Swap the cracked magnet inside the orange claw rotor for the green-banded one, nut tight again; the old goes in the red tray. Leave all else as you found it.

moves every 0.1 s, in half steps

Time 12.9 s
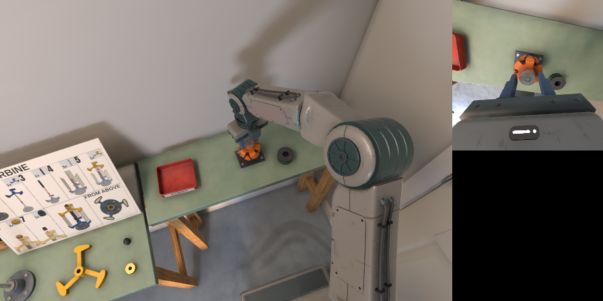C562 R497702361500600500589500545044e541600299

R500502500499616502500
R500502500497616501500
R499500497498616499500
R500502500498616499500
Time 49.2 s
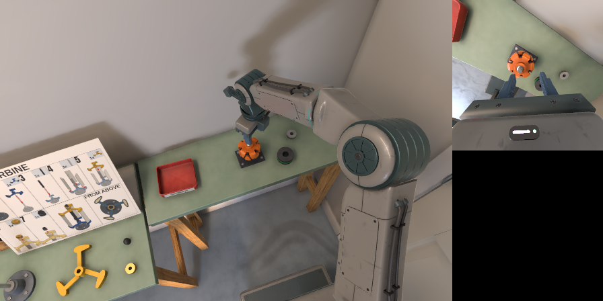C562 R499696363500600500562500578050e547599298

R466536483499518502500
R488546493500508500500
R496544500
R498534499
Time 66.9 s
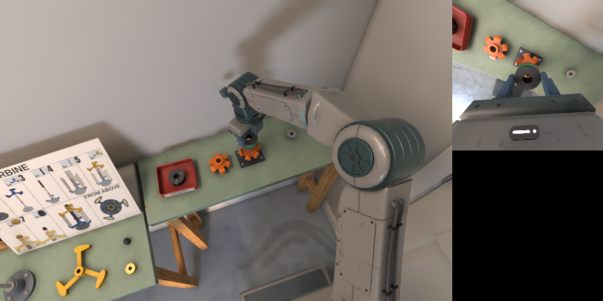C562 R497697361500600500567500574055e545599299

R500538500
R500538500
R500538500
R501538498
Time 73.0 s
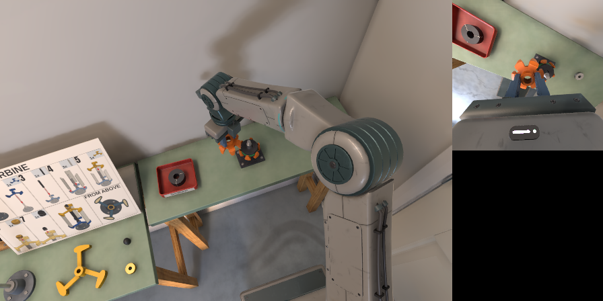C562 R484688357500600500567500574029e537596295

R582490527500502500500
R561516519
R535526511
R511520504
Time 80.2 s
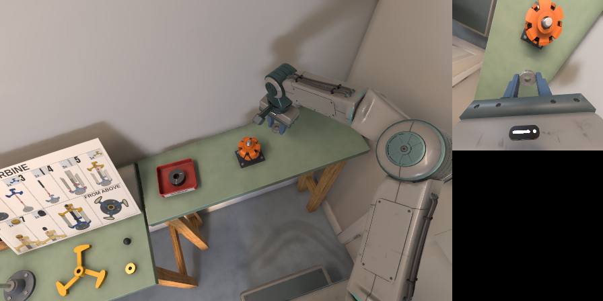C562 R518701372500600500420500560034e566612304

R415462455500442500500
R417476456500450500500e475494504
R425490461500460500500
R446506473500472500500
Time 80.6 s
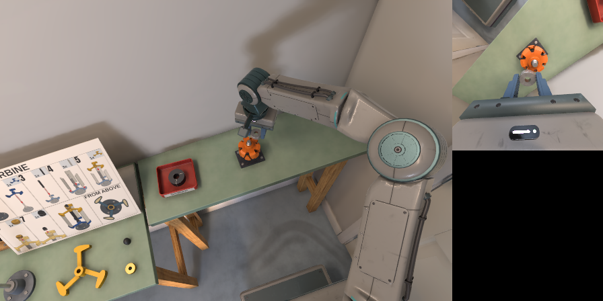C562 R503696364500600501405500530034e561610304

R466516483500484500500
R486514492
R497506498499498502500
hold
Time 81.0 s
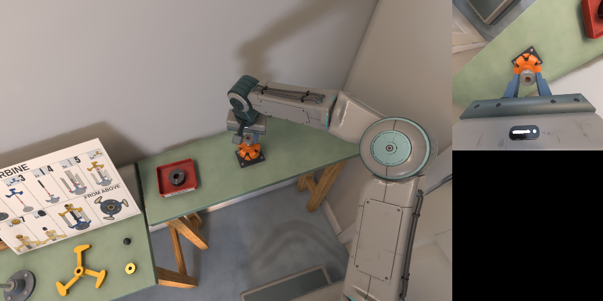C562 R496698361500600500402500520034e559611305

R502500501500500500500
hold
R500504500
R500508500
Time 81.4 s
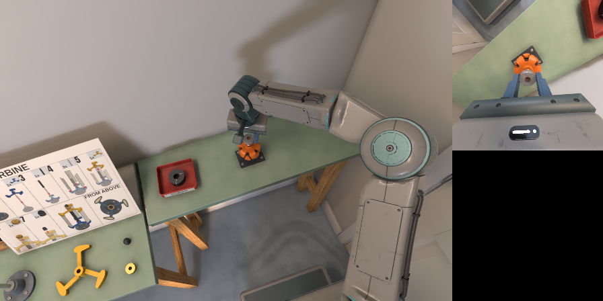C562 R497699361500600500402500520034e559611305

R502512501
R502512501
R500512500
R500498500
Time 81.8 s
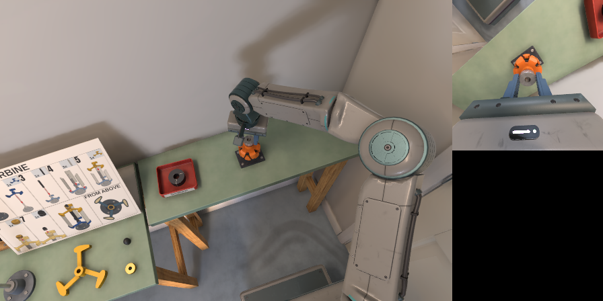C562 R497701361500600500402500520034e559612306

hold
hold
hold
hold
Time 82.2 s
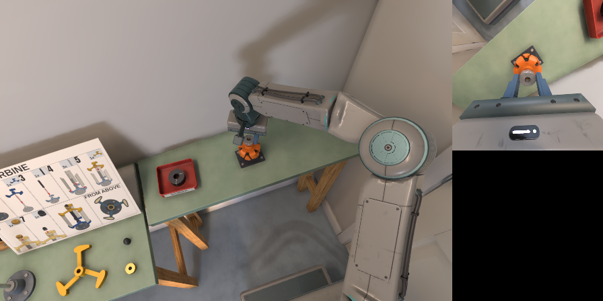C562 R497700361500600500402500520034e559612306

hold
R500500500
R500504500
R500508500
R500512500
R500512500
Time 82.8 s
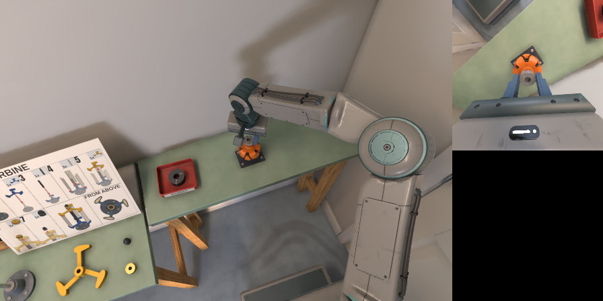C562 R497702361500600500402500520034e559613306

R502508501
R500500500
hold
hold
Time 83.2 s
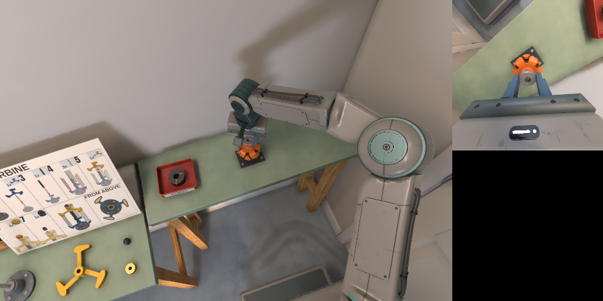C562 R497702361500600500402500520034e559613306

hold
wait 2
R500500500500536500500
R500500500500572500500
R500502500500598500500
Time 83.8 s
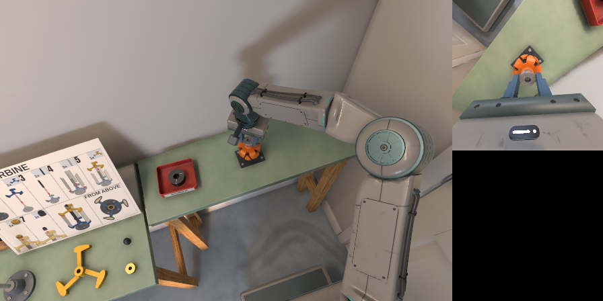C562 R497702361500600500410500543034e557610305

R500502500497610501500
R500502500497616501500e474480489
R499502502499616502500
R499502502499616502500
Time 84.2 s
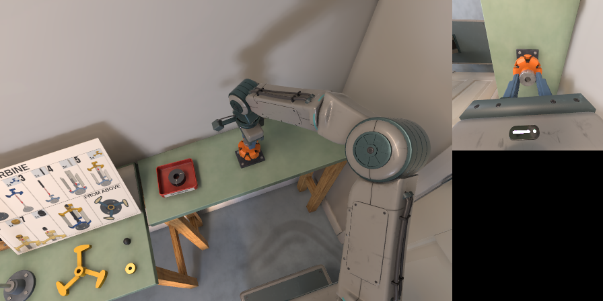C562 R497702361500600500468500595034e551606303

R500504500497616501500
R500504500497618501500
R500504500497618501500e468484491
R500504500497616501500
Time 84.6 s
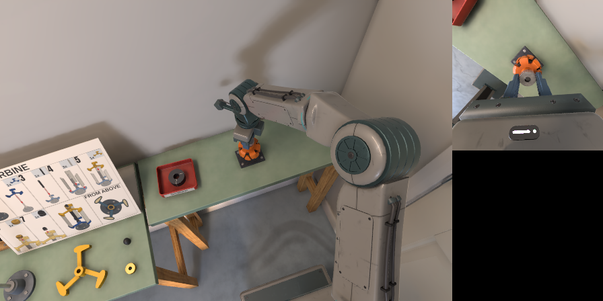C562 R497702361500600501548499588034e544601300

R500504500497616501500
R500504500497616501500
R500504500497618501500
R499504502497618501500e470494492
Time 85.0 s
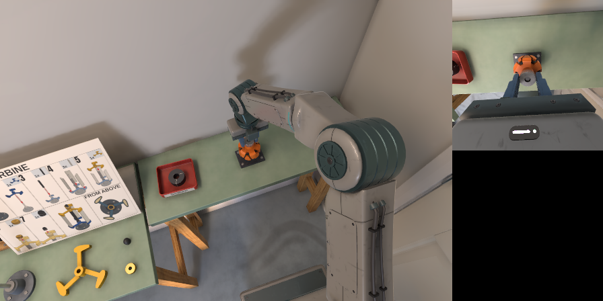C562 R497702361500600501597499524034e536597297

R499504502499616502500
R499504502499616502500
R499504502499616502500
R499504502499618502500
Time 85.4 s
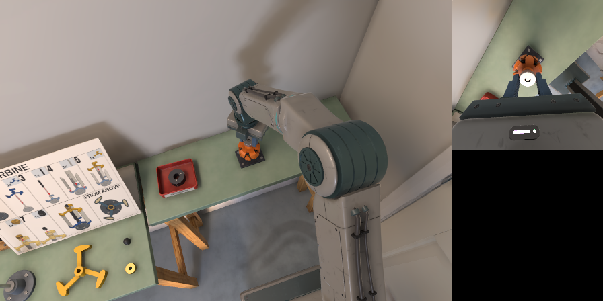C562 R497702361501600500583500445034e530596295

R499504502499618502500
R499504502499616502500e470498492
R499504502500616500500
R499504502500616500500
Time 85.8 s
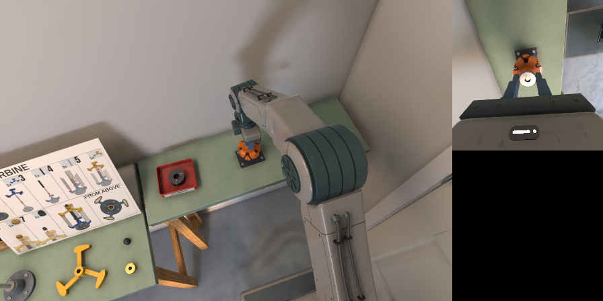C562 R497701361500600500515500401034e523595293

R499504502500616500500
R499504502500606500500
R499504502500590500500e479504497
R499504502500556500500
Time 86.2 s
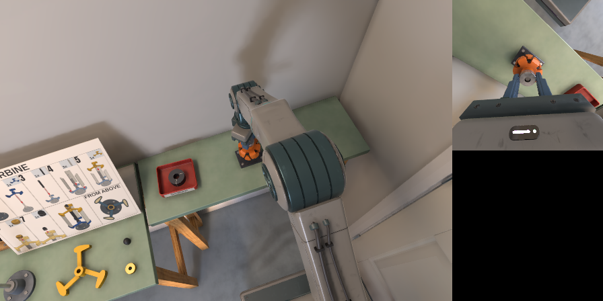C562 R497701362500600500444500417034e516595290

hold
hold
hold
R500500500500500500500
hold
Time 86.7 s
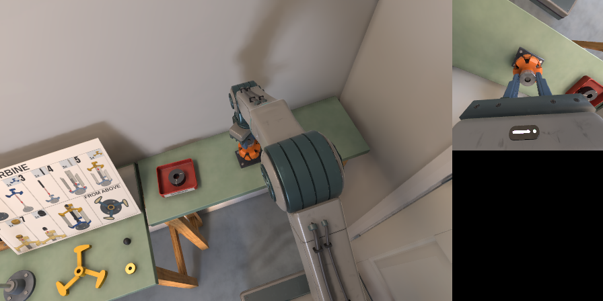C562 R497701362500600501436501423034e516595290

hold
hold
R499502502500496500510
R499504502500490500500
R500504500500464500500
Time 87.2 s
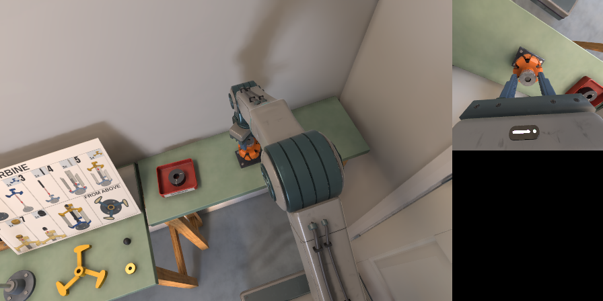C562 R497702362500600501438501422044e516595290

R500502500500434500500
R500500500500408500500
R500500500500392500500
R500500500500386500500
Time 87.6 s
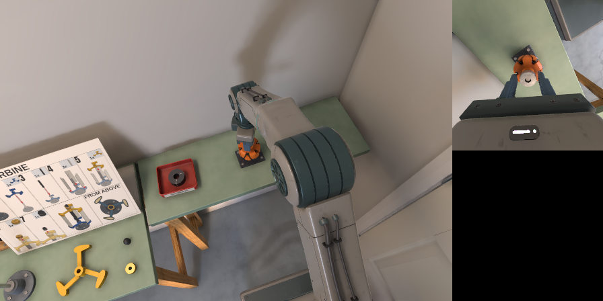C562 R497702362500600500492500400044e521595292

R501498498500384500500
R500498500500384500500e540504514
R500500500500384500500
R500500500500384500500
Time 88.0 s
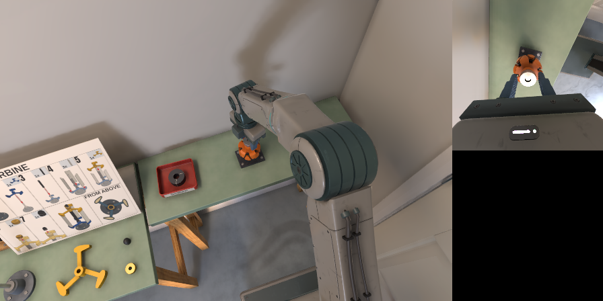C562 R497702362500600500560500420044e528596295

R498500499500384500500
R498500499500384500500
R502500501502384501500
R502500501502386501500e540512514
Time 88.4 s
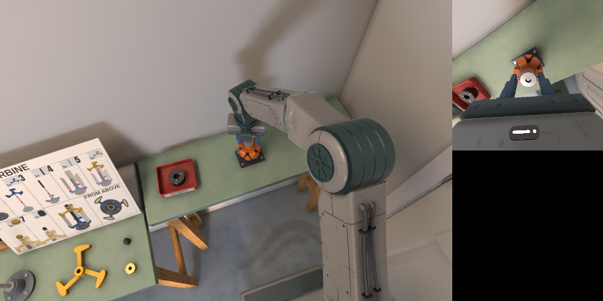C562 R497702362500600500600500500044e535597297

R501500498500386500500
R501500498501384498500
R500500500501384498500
R498500499500384500500
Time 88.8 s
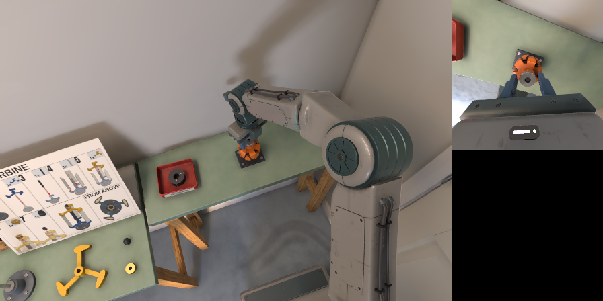C562 R497702361500600500568500573044e542600299

R500500500500384500500e539522516
R500500500502384501500
R500500500502384501500
R500500500503384499500
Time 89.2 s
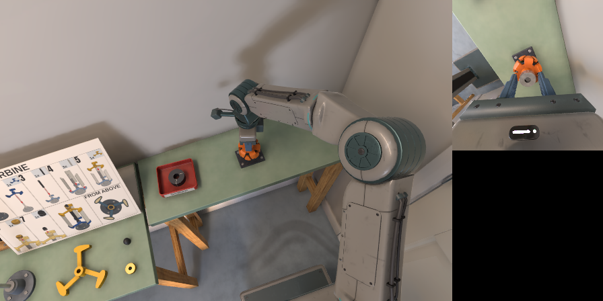C562 R497702361500600500492500600044e549604302

R500500500501384498500
R501500498501384498500e533528515
R502500501500388500500
R502500501502398501500
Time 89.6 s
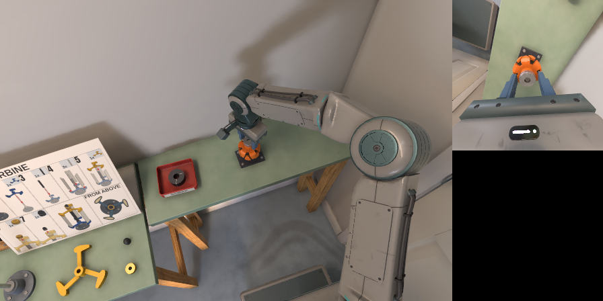C562 R497703361500600500422500563044e556610305

R500500500502414501500
R500500500501442498500
R500500500500470500460
R498500499500488500460
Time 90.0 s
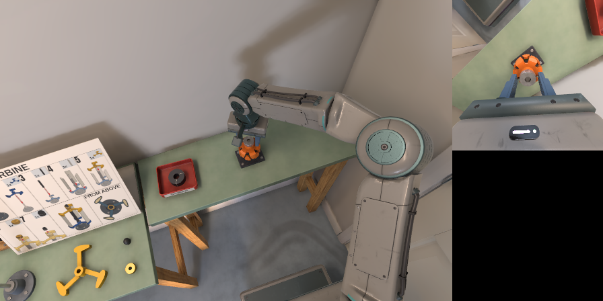C562 R497703361500600500403500523035e558612306

R500500500500500500465
R500500500500534500500
R500500500500570500500e488486493
R498500499499596502500
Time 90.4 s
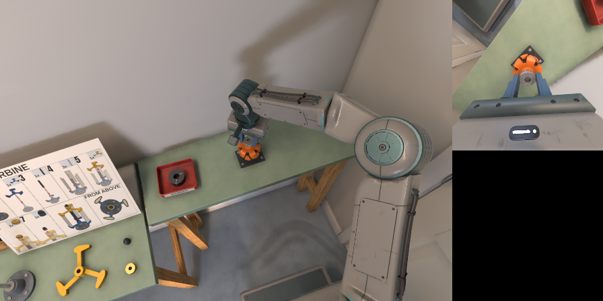C562 R497703361500600500410500543034e557611306

R498500499499610502500
R498500499499616502500
R498500499499616502500
R498500499499616502500e472480488
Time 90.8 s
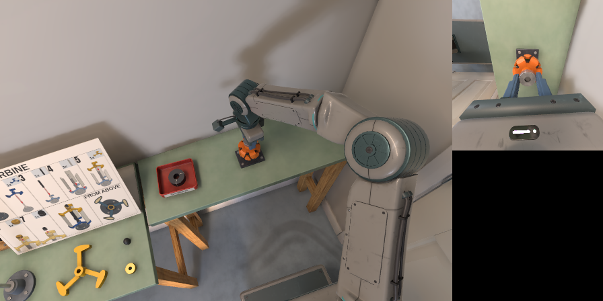C562 R497702361500600500458500591034e551605303

R498500499499616502500
R497500501499616502500
R497500501497618501500
R497500501497618501500
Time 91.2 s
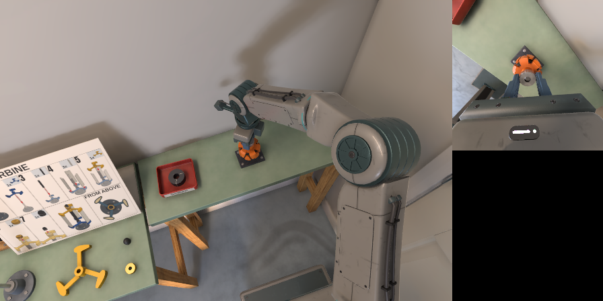C562 R497702361501600500548499588034e544601300

R497500501499616502500e471486490
R497500501499616502500
R497500501499616502500
R497500501499616502500
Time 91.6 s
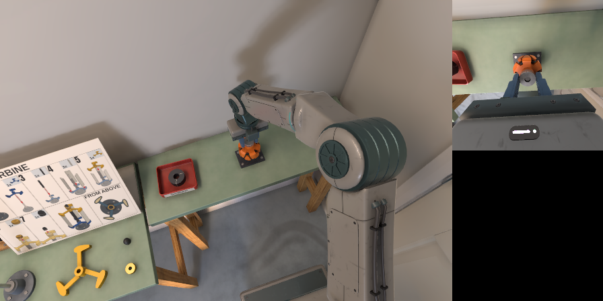C562 R497702361501600500597499524034e537598298

R497500501499618502500
R499500502499618502500
R499500502499616502500
R499500502499616502500e474494489
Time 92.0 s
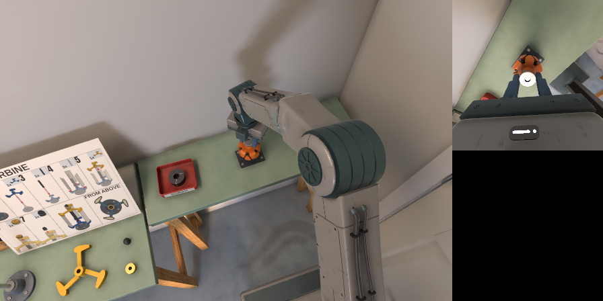C562 R497702361501600500583499444034e529596295

R499500502501616503500
R499500502500618500500
R499500502500618500500
R500500500500616500500
